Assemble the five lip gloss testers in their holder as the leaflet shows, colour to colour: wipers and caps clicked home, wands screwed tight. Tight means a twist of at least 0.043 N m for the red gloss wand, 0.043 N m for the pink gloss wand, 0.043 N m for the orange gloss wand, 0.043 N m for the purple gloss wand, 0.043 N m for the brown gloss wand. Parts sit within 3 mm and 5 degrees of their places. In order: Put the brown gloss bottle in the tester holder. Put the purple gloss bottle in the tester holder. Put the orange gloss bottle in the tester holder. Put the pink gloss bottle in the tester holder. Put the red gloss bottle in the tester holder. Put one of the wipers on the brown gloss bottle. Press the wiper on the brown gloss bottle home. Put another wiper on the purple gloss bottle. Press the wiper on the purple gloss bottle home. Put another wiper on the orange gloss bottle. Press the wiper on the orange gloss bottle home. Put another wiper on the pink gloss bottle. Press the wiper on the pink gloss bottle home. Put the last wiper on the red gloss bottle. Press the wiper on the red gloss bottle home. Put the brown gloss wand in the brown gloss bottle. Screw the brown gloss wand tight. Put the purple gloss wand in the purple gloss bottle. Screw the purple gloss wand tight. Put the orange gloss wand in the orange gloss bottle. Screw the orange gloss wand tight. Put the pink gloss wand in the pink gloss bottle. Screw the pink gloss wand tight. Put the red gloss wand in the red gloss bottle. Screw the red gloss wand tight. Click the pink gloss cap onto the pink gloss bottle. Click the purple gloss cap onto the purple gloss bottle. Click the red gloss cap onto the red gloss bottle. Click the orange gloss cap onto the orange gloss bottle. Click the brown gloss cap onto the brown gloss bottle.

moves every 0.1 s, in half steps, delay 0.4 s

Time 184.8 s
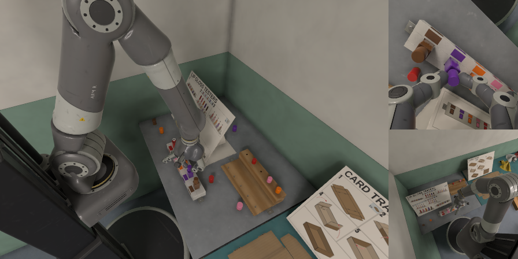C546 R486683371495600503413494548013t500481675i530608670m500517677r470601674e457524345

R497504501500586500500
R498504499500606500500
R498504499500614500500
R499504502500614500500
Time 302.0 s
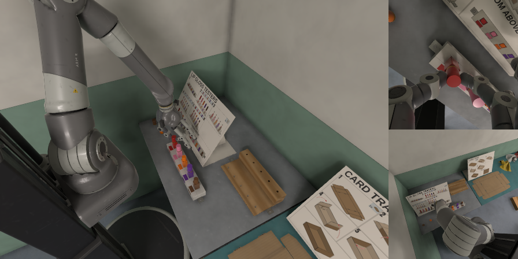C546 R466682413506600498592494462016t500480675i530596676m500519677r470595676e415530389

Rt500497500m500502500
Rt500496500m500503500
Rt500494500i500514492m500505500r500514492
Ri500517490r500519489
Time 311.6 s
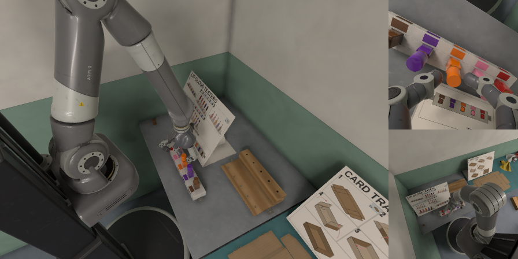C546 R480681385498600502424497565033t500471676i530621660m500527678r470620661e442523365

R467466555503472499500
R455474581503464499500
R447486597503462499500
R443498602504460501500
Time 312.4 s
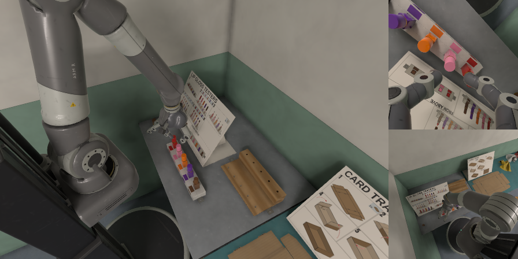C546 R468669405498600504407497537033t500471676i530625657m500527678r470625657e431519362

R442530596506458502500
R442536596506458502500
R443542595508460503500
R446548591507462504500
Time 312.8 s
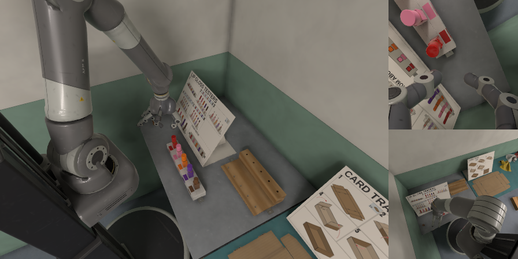C546 R455672427496600506400496506033t500471676i530625657m500527678r470625657e430523374

R451552583505466503500e508550570
R456550572506472502500
R467540552504482501500
R481528535503490502500
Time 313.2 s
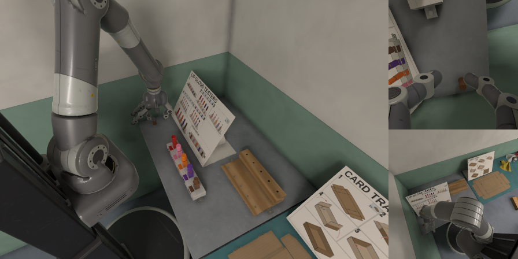C546 R442681448493599508403495475033t500471676i530625657m500527678r470625657e433532390

R493516517
R499506504
R500500500
hold
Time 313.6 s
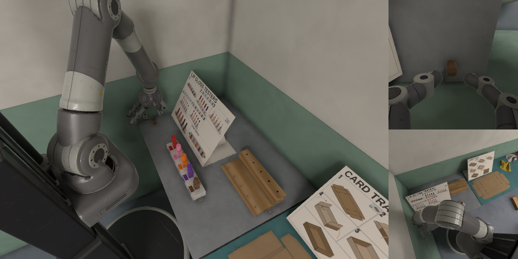C546 R432690462490599508410494457033t500471676i530625657m500527678r470625657e433541401

hold
hold
R503512499
R503526499
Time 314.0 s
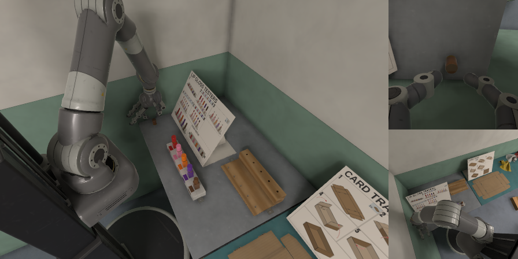C546 R432692463489599509410494456033t500471676i530625657m500527678r470625657e433542402

R502532501
R500530500t500501500
R501524498t500504499i500499501m500496499
R501518498500498500500t500504500i500500499m500498501
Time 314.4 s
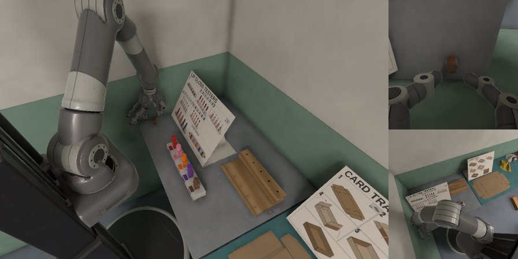C546 R432694463489599509410494456033t500471676i530625657m500527678r470625657e434544403

R500510500500496500500t500505500i500500499m500496501
R500502500501496498500t500505500i500501499m500496501
R500498500501500498500t500505500m500495500
R500500500500504500500t500505500m500494500
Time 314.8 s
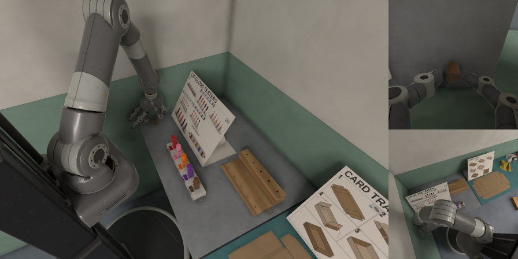C546 R432700463489599508410494456030t500472676i530624657m500525677r470625657e436547406

Rt500501500m500498499
R501500498t500507497i500496503m500487495r500498501
Rt500515494i500493506m500476489r500495504
Rt500520491i500493506m500468485r500493506
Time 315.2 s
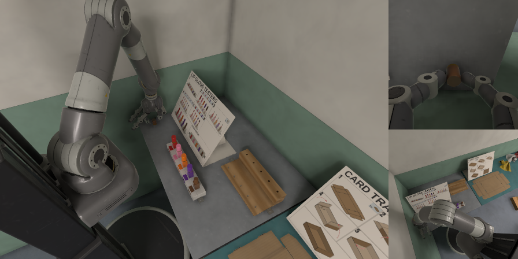C546 R432700463489599509411494455021t500477676i530625656m500522679r470625657e435547406

R500498500i500492506m500470486r500492506
R500492500t500520492i500492506m500470486r500492506
R501484498i500492506r500492506
R507474483500508500500i500492505r500492505
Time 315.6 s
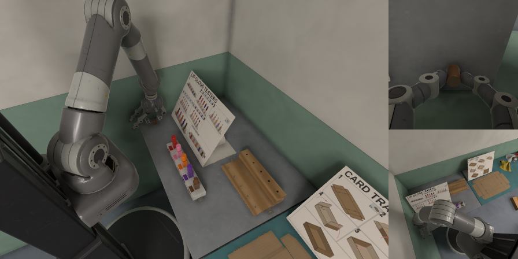C546 R432701463489599509410494456017t500479675i530619661m500519677r470620661e435547406

R516468465500516500500i500492505r500492505
R527454446500520500500i500492505r500492505
R535444430500520500500i500492505r500492505e498446436
R542440420500522500500i500492504r500493504e495442425
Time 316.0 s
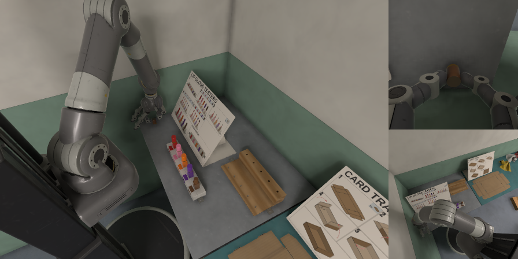C546 R433698463489599509410494457016t500479675i530611668m500519677r470611667e435545404

R545440415499522502500e496444420
R549442413497522501500e496450417
R549444413497522501500i500497501r500498501e492454415
R550448411497522501500
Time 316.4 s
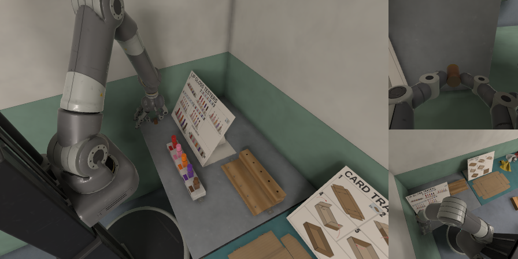C546 R439688450491599511405495471016t500480675i530601674m500519677r470601674e435533390

R552452409497522501500
R555456407497522501500
R555460407498524499500
R558464407498524499500
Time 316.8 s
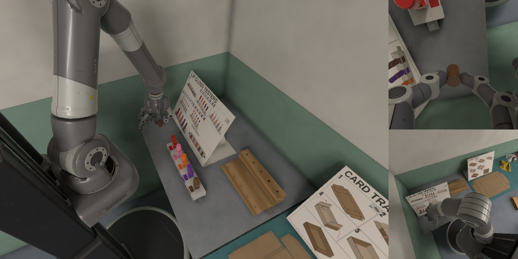C546 R450675431493599512401494487016t500480675i530595676m500519677r470598675e434522371

R559470405497524501500
R561480403497524501500
R563488403497524501500
R562498402498526499500
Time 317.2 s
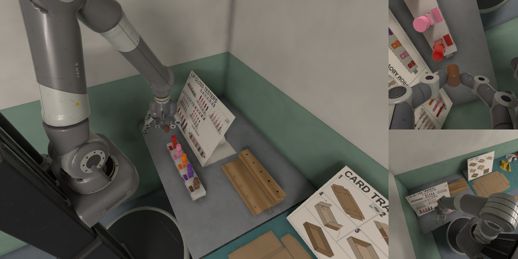C546 R462665411495599513400494505016t500480675i530594676m500519677r470597676e429517353

R562508402498526499500
R558518399497524501500
R556526403497520501500
R549534410498518499500
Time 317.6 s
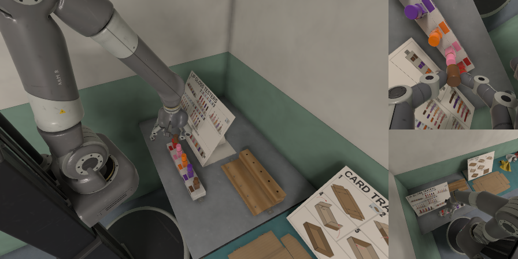C546 R476661390497599514403494523016t500480675i530594676m500519677r470597676e427515345

R537534421498514499500
R523528441498510499500
R517520461498506499500
R508512477
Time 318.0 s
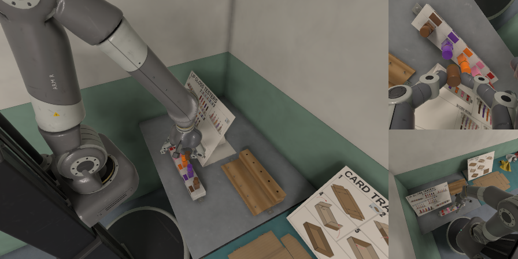C546 R488665369499599515408493540016t500480675i530594676m500519677r470597676e435517345

R504504491
R501500498498500499500
hold
hold
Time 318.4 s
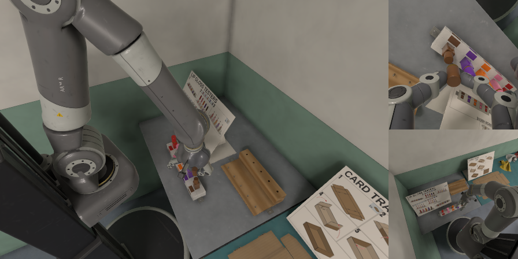C546 R493671357500599514411493546016t500480675i530594676m500519677r470597676e442518343

R500508500
R500522500
R500528500
R500522500
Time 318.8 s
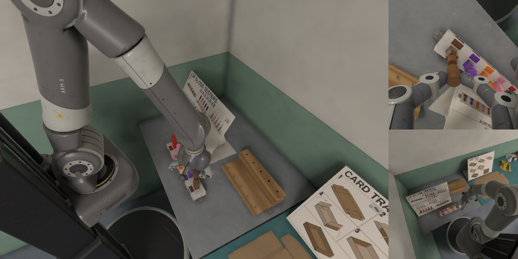C546 R494671357500599514411494546016t500480675i530594676m500519677r470597676e442518343

R498514499
hold
hold
R500502500
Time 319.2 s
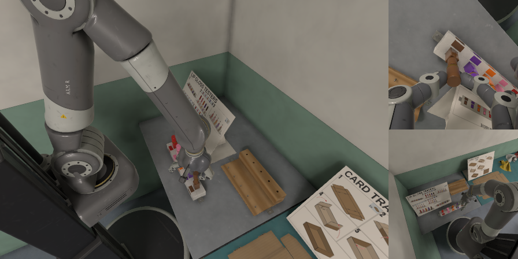C546 R494676357500599513411494546016t500480675i530594676m500519677r470597676e448520343

R500514500
R500528500
R501530498
R500524500
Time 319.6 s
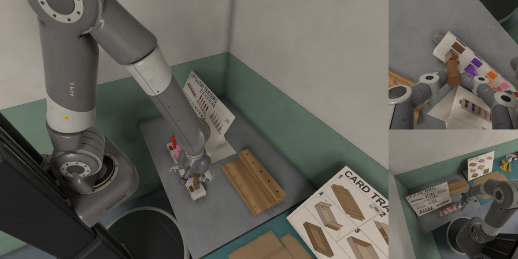C546 R493677356500599514411494546016t500480675i530594676m500519677r470597676e449520342

hold
hold
R500506500
hold
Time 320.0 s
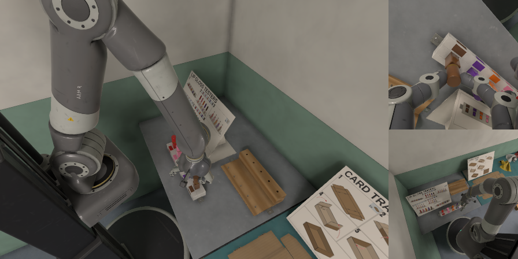C546 R494682356500599514411494546016t500480675i530594676m500519677r470597676e455523341

Rt500515494m500477491
R500504500t500505498m500492497e506502487
R500502500t500499500m500501500
Rt500498500m500501500
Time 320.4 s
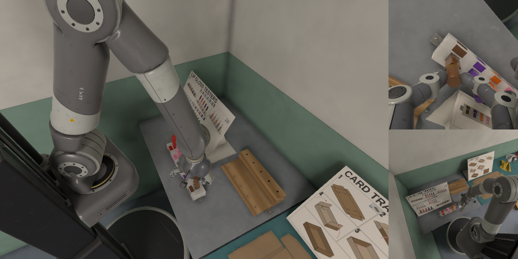C546 R494682357500599514411494546016t500480675i530594676m500519677r470597676e455523341

R500502500502500501500t500496500m500502500
Rt500496500m500503500
R498500499500500500500t500494500i500514493m500505500r500513492
Ri500520489r500516490
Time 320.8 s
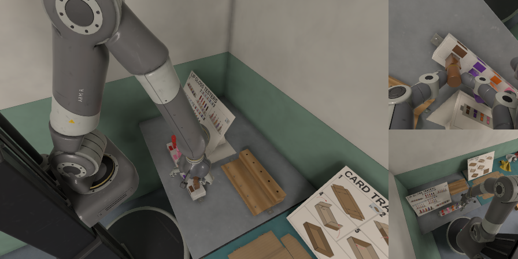C546 R494682356500599514411494546020t500478675i530594676m500522678r470597676e456523339

R500498500i500522486r500516490
Rt500495500i500516489m500504500r500515489
R500492500t500487500i500511492m500512500r500512491
R500484500t500486500i500506495m500513500r500508493
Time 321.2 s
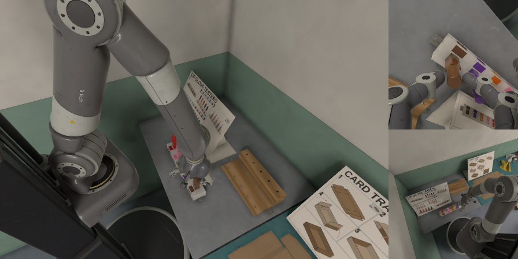C546 R493683357500599514411494546030t500473675i530606671m500526678r470607670e456523339

R500476500e475490490
R499470502500502500500t500495500i500502498r500501499e467486488
R495460511497510501500i500504497r500503497e454482500
R492450526496518502500r500503497e441480513
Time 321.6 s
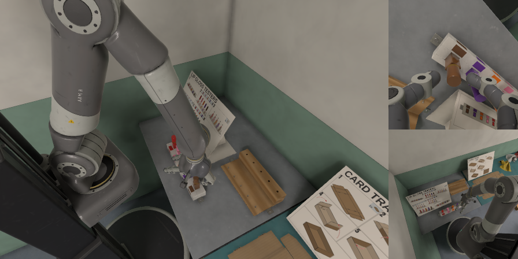C546 R493681356500599514411494546050t500463675i530623659m500536678r470624658e454522339

R487436544495526504500i500502498r500505496
R481422560494530506500r500503497
R477418574493534507500
R478420582492536509500r500505496
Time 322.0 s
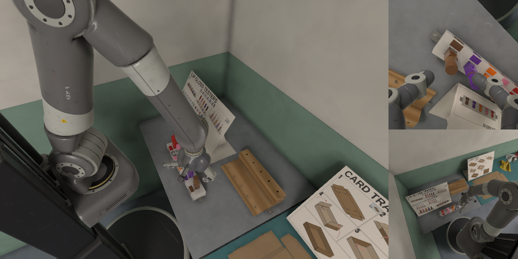C546 R493672359501599512415494552059t500458675i530624658m500540678r470620661e443518339

R482428580494530508500r500503497
R487436573496524507500
R489450555497516505500r500505496
R493464539499508504500r500505496
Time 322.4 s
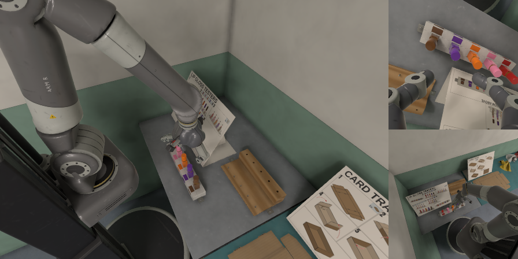C546 R488655374499600507431495572059t500458675i530625657m500540678r470620661e426515341

R497482519
hold
hold
hold
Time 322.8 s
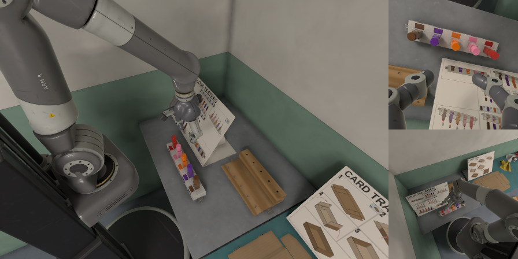C546 R485643386497600504442495581059t500458675i530625657m500540678r470622659e421514341

hold
hold
hold
hold
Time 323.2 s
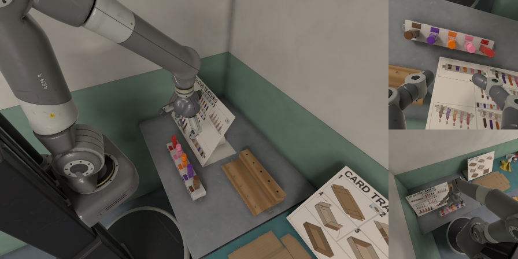C546 R485642387496600505442494581059t500458675i530625657m500540678r470624657e421514341

hold
hold
hold
hold
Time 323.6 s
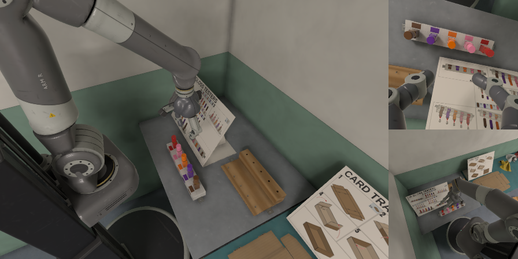C546 R485642387496600505442494581059t500458675i530625657m500540678r470624657e421514341

hold
hold
hold
hold
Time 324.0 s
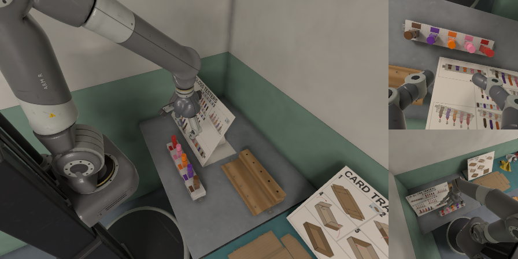C546 R485642387496600505442494581059t500458675i530625657m500540678r470624657e421514341

done
